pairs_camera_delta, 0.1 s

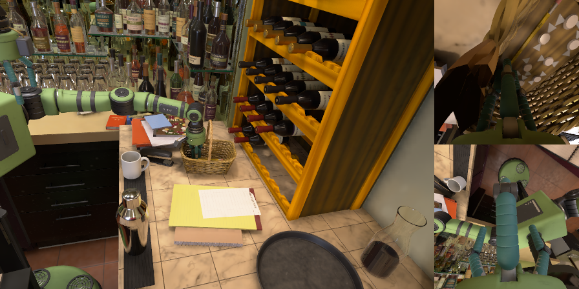R -485 -119 646, -11 82 55, -28 51 -81, 102. L -93 53 1210, -3 79 61, 91 27 -30, 18. Camera 747, 11 -83 -55

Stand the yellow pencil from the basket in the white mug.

R: position x=+0 y=+1 z=-1 grip=+1 | L: position x=+1 y=-4 z=-5 rotation rx=-0.1 ry=+0.1 rz=+0.0
